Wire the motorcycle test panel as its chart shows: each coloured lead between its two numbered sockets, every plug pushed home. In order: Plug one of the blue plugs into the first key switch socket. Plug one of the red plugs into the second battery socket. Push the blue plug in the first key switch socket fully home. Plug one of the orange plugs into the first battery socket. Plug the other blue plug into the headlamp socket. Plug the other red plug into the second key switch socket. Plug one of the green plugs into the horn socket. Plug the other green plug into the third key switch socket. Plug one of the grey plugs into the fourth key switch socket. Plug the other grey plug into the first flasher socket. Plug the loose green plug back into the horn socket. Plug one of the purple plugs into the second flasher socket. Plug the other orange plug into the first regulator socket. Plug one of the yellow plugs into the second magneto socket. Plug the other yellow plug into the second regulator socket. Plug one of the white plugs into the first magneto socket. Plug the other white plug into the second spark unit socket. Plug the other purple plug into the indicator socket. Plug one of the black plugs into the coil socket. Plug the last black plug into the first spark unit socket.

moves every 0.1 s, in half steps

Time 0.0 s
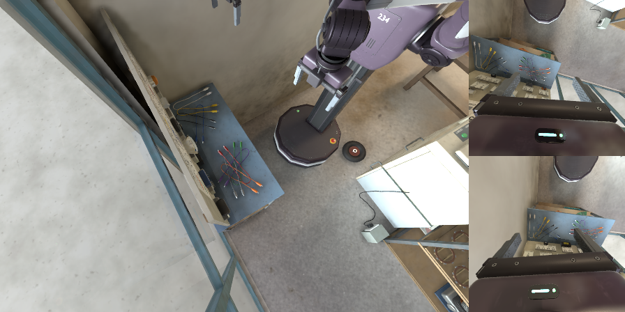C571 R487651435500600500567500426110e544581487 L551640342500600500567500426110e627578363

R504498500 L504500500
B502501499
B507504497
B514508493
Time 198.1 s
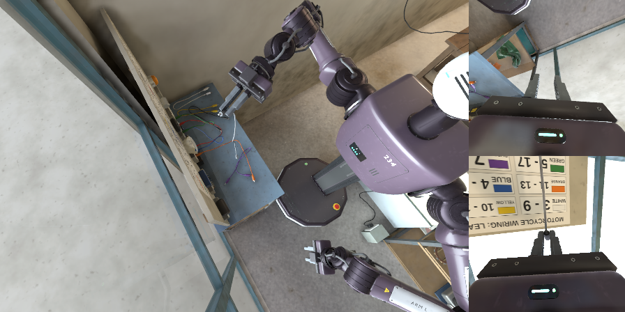C571 R488632324433527431572501431011e558653430 L564748227471596499502500400030e647672190

R494470562497512505500
R490482567499512506500
R491496574501512504500
R489522584506512501500
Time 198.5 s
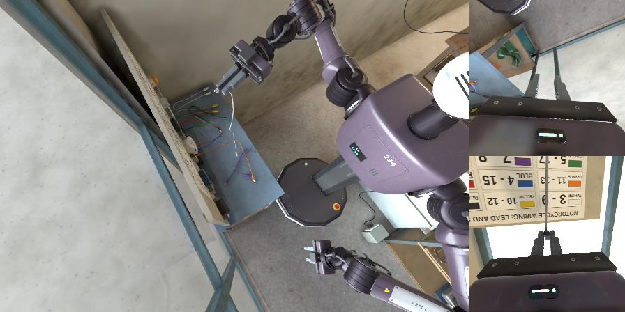C571 R486628339426524437565503424011e571654434 L564748227471596499502500400030e647672190

R488550591511510498500
R488566587511508494500
R488576579514508493500
R486586571516508493500e551508498
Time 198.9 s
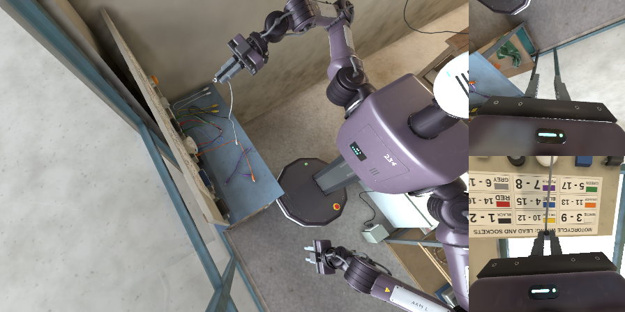C571 R483644360423533446560508420011e589656436 L564748227471596499502500400030e647672190

R483592566516508493500e542506496
R477596565516508491500e529496498
R471600561516508491500e515490499
R465600554518508491500e496486501
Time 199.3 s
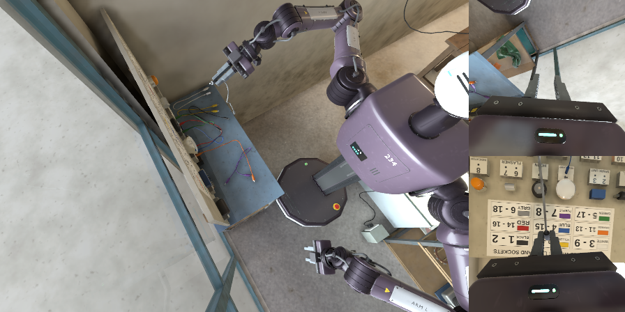C571 R477663373422543453556514419011e596656435 L564748227471596499502500400030e647672190

R460600547518506491500
R458602545517506489500
R456600544516506491500
R450600543518508491500
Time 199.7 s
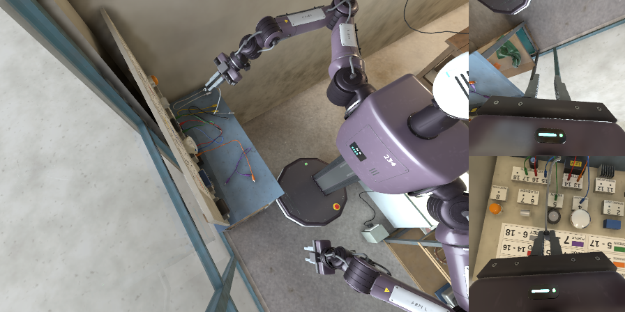C571 R466689384424555464554521418011e591653435 L564748227471596499502500400030e647672190

R444596546518508491500
R440592545516508491500
R438592545514508493500
R436592544516508493500
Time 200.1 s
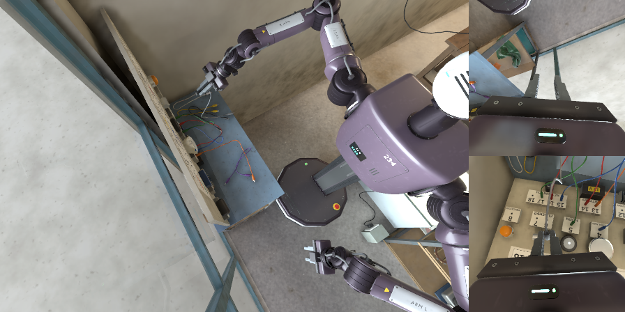C571 R452710394427564475551527418011e576651435 L564748227471596499502500400030e647672190

R436592542516508491500
R437594538516508491500
R436592532514508493500
R438586522514508493500
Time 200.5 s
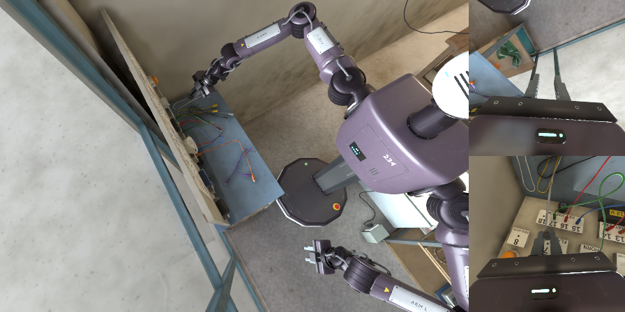C571 R437732403431571487549533419011e557654430 L564748227471596499502500400030e647672190

R442580513511508494500
R449568508509506496500
R458560506509506496500
R464552507507506495500
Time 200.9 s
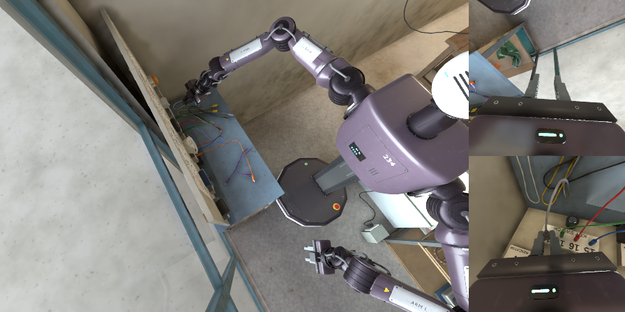C571 R426747406433575496547537420011e541660421 L564748227471596499502500400030e648672190

R470544506507504497500
R485524503504502499500
R498506500
hold
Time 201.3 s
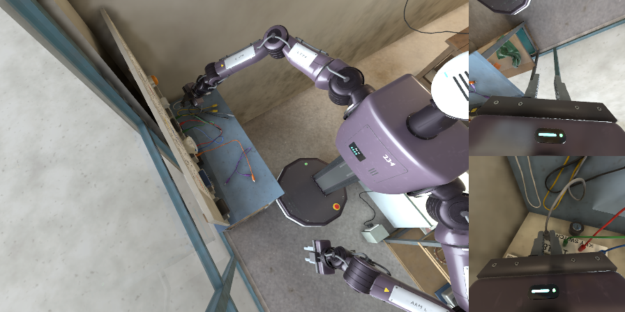C571 R423753407434575498546539420011e536664416 L564748227471596499502500400030e648672190

hold
R502496498
hold
R500496498
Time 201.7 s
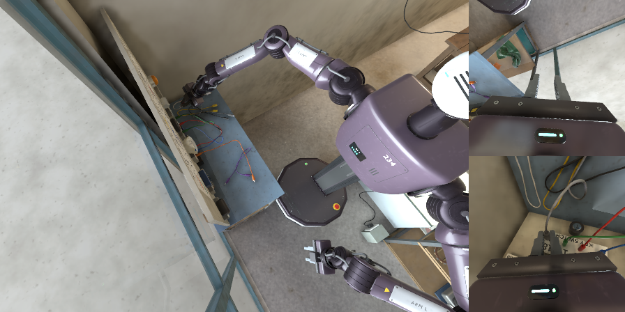C571 R423753407434575498546538420011e536664416 L564748227471596499502500400030e648672190

hold
hold
hold
R491510494e478502479
R479522492502502498500e468516465
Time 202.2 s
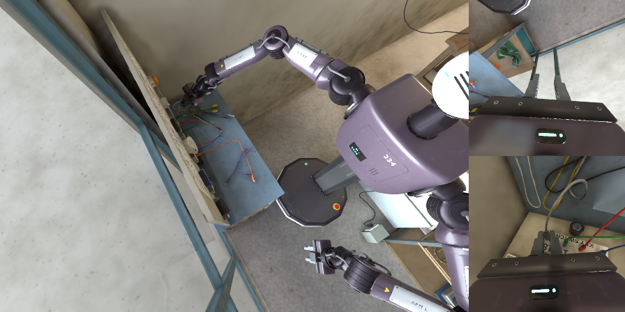C571 R422754406435576498546538420011e534664415 L564748227471596499502500400030e648672190

R478516489e472518468
R491514492
R495502495
hold
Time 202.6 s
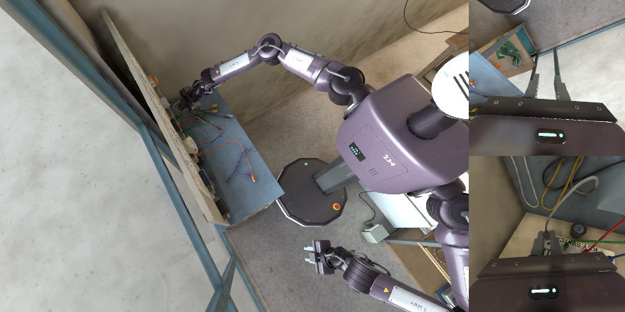C571 R418757405435576500546539420011e530667410 L564748227471596499502500400030e648672190

hold
hold
R495498493
R488496487500500502500
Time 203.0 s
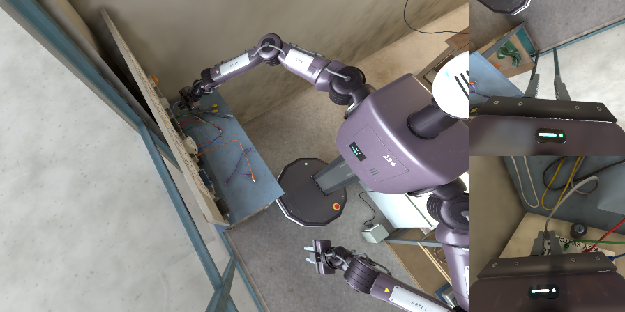C571 R418757404435576499546539420011e530667409 L564748227471596499502500400030e648672190

R484496487
R482496488
R484496489
R487496491
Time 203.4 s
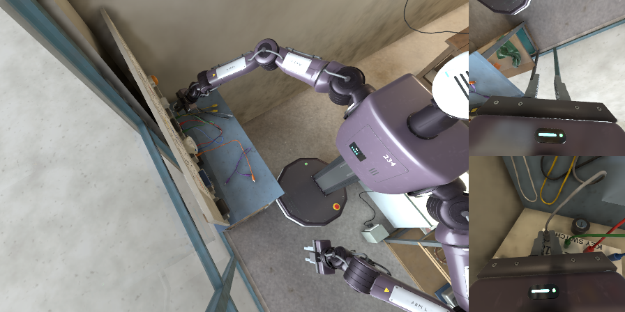C571 R413757402434576499546539420011e527669405 L564748227471596499502500400030e648672190

R491496492
R491496492
R487496491
R486496489
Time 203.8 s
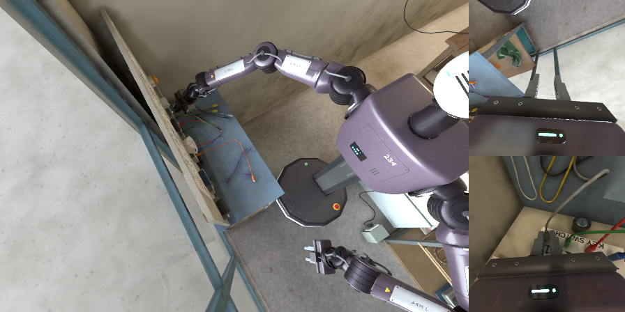C571 R412757401435576500546539420011e525670403 L565748227471596499502500400030e647672190

R482496488
R482496488
hold
R489496492
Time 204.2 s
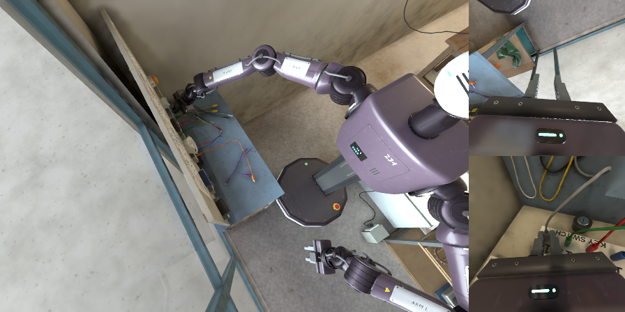C571 R411757400436577500546539420011e524671401 L564748227471596499502500400030e647672190

hold
hold
R487494491503498496500
R487492491506498491500
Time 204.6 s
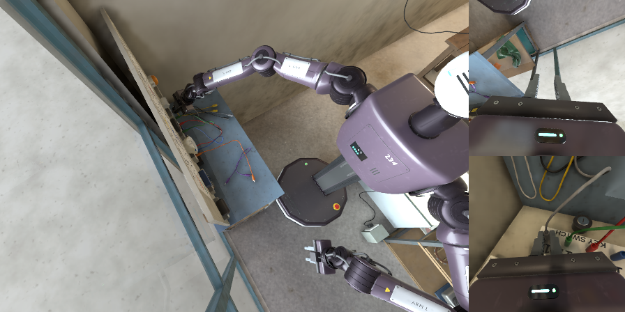C571 R411757400436577500546539420011e523671399 L565748227471596499502500400030e647672190

R487494491502492498500
R486496491496486509500
R486496491491488516500
R487498491490496520500
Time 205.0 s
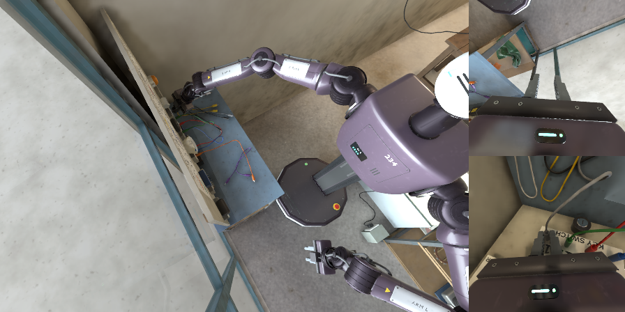C571 R411757400437578497552539424011e523671399 L565748227471596499502500400030e647672190

R488498489490506518500
R488496487491512513500
R488496487495516505500
R488494487500516500500
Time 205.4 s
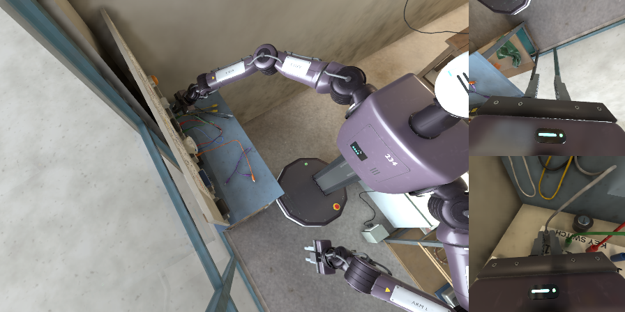C571 R411757400432573500543539418011e525672402 L565748227471596499502500400030e647672190

R488492487504508493500
R488492489504500489500
R488492489504492493500
R487492491503488496500
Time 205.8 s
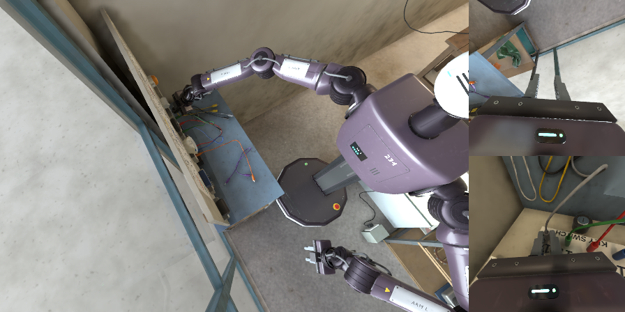C571 R411757400439579504545539419011e522671398 L564748227471596499502500400030e647672190

R487496491496490507500
R487496491493496517500
hold
hold
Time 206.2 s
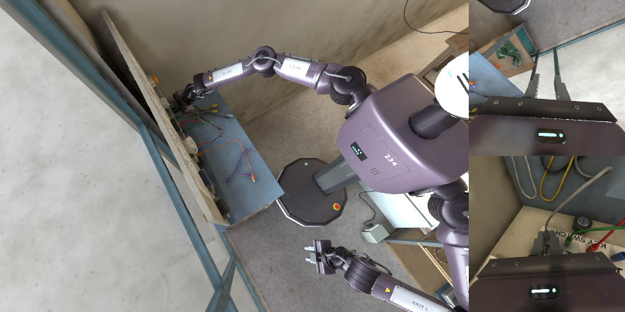C571 R411757400436577501546539421011e523671400 L565748227471596499502500400030e647672190

R488494489497498505500
hold
hold
R497494495
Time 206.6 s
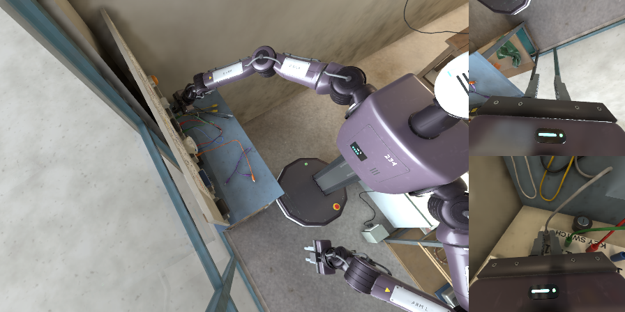C571 R411757400436577500546539421011e523671400 L564748227471596499502500400030e647672190

R504494499
R506494499
R506494499
hold
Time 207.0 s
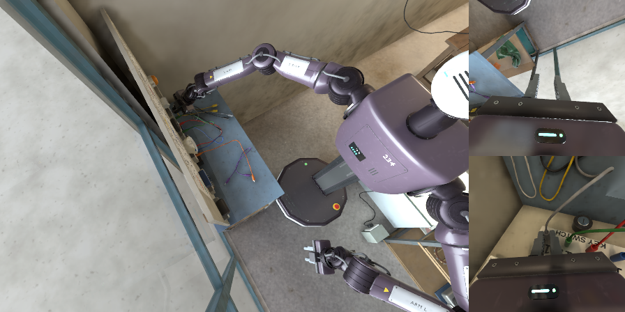C571 R411757400435576499546539420011e525671403 L564748227471596499502500400030e648672190

hold
R504494499500500502513
hold
R506494499
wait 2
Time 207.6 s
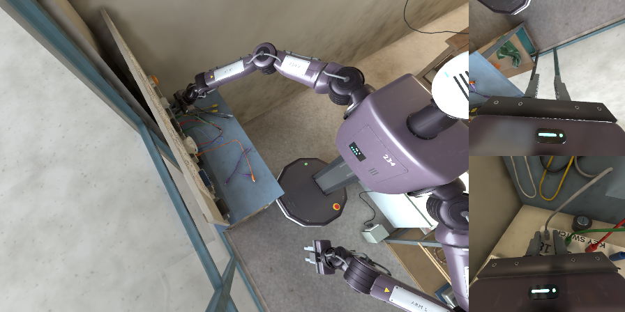C571 R411757400434575499546539420024e525670403 L564748227471596499502500400030e648672190

hold
R506496501
R522482502
R542466502500500500506
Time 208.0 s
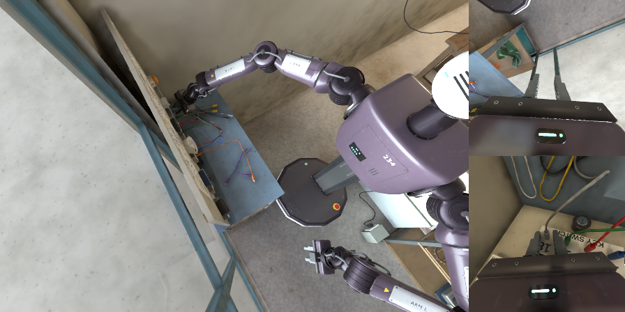C571 R413756401434575499546539420024e527669406 L564748227471596499502500400030e648672190

R571462484499498496500
R592466459495494493500
R595478436496490491500
R594492421497490487500
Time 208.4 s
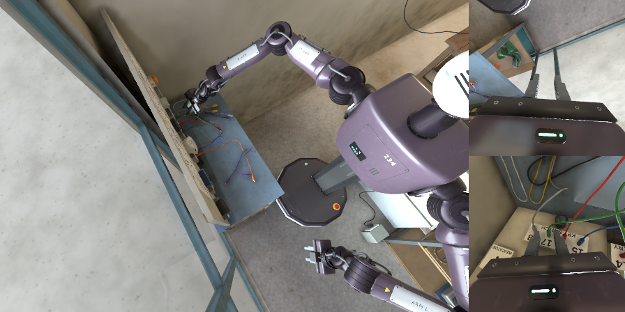C571 R428749395437577496549536421028e538662419 L564748227471596499502500400030e648672190

R591498414495488487500
R591500414495488487500
R593500415497488485500
R593498415497488485500
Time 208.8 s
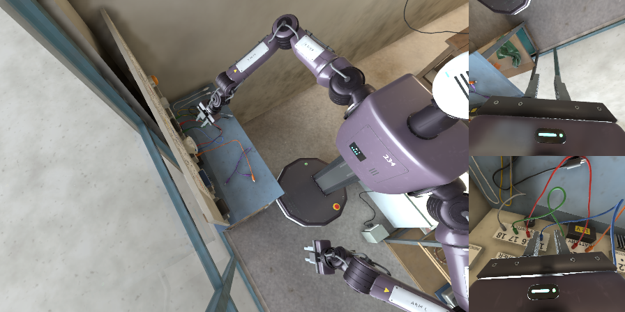C571 R450749374446584488560528425030e544659423 L564748227471596499502500400030e647672190

R595498415497488485500
R595498415497488485500
R597500414497488485500
R597502414499486485500
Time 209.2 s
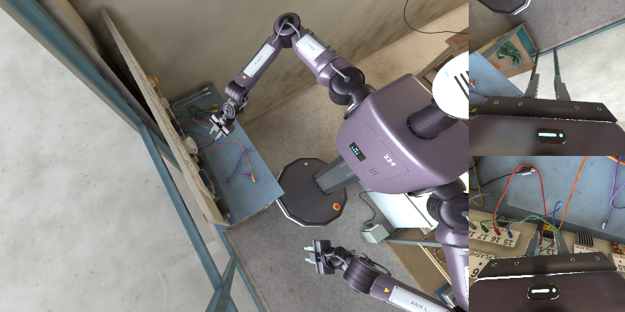C571 R466747358454587483567521429028e544658423 L564748227471596499502500400030e647672190

R612510410500482482500
R595496413499486485500
R591498414499486485500e458510467
R588498416501488486500
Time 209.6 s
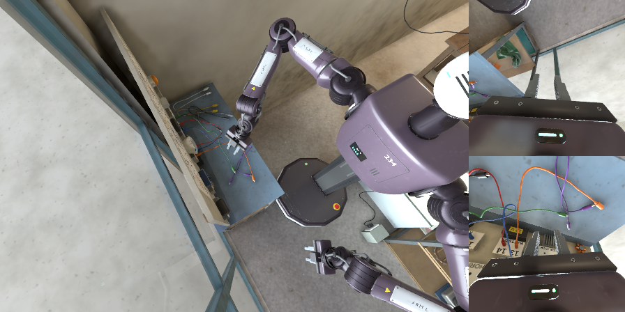C571 R490748337468592477577512437030e539660419 L565748227471596499502500400030e648672190

R589496414501486486500
R590500418501486486500
R580498428500488488500
R567496440500490490500
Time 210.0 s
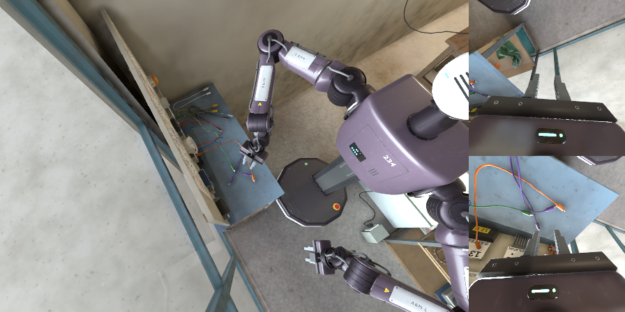C571 R508748319479595475583504445030e528663408 L564748227471596499502500400030e647672190

R550498457500494492500
R532500474501496494500
R517500489
R505498497
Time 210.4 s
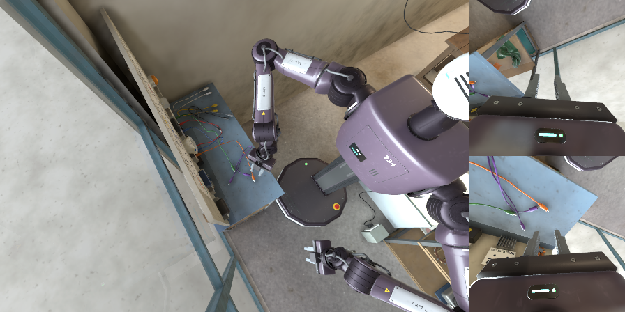C571 R516748312484596475585501448030e524665402 L564748227471596499502500400030e648672190

hold
hold
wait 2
R502500502
R501500504
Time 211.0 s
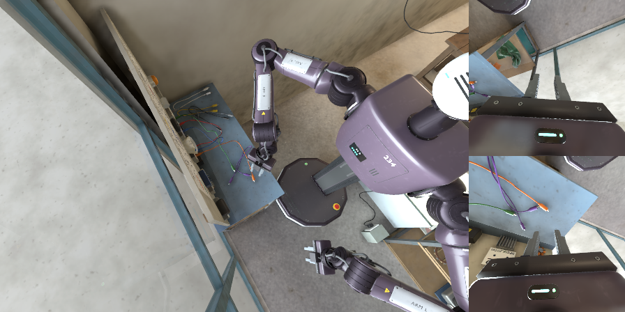C571 R516748313484596475585501448030e524665402 L564748227471596499502500400030e648672190

hold
hold
hold
B499497503
B498489511
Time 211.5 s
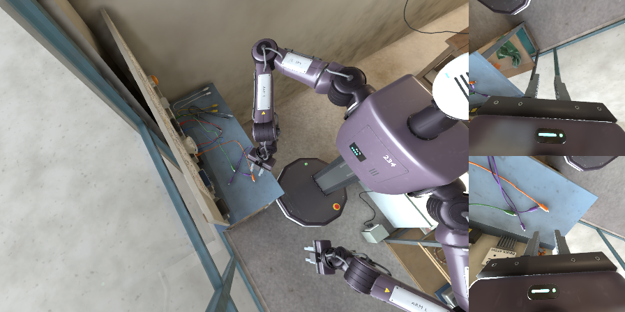C571 R516748313484596475586501448030e523665402 L565748227471596499502500400030e648672190

B496476523
R501500506498500500500 B495464534
B494454542
B493447548
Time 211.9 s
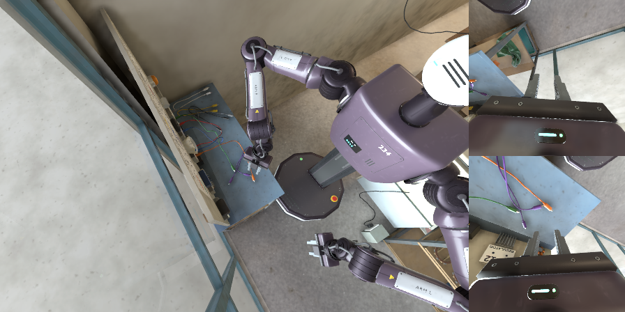C571 R512748315487595473590501457030e511665406 L568748235471596497512500401030e654672206

B492443553
B493442554
B493444552
B494450547
